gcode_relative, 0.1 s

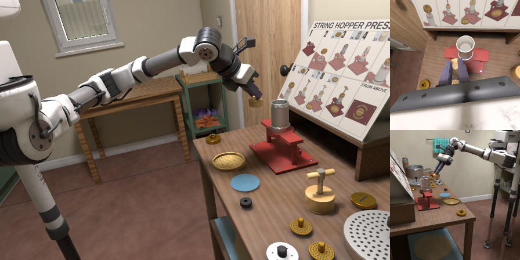R 776 279 227, 58 31 -75, 47 -88 -1, 15. Base. Camera 593 -474 467, -2 92 -40, 99 -5 -15

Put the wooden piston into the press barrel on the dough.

G91 G1 X7.0 Y-5.3 Z-1.6 A-0.2 B0.3 C-0.7 S0.1
